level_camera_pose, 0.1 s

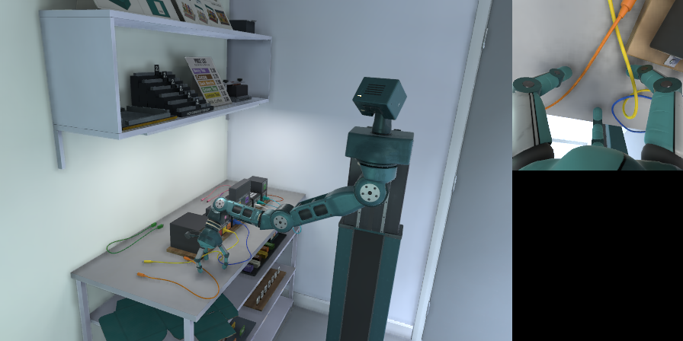R -156 815 1320, 0 100 0, 62 0 79, 94, tips 0 -52 152, 49 28 152, -50 29 153. Base. Camera 1671, 1 30 95, 100 -4 0
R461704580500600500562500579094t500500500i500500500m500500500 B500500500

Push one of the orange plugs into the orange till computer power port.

R460704578500600500562500579080t500501500i490494500m510494500
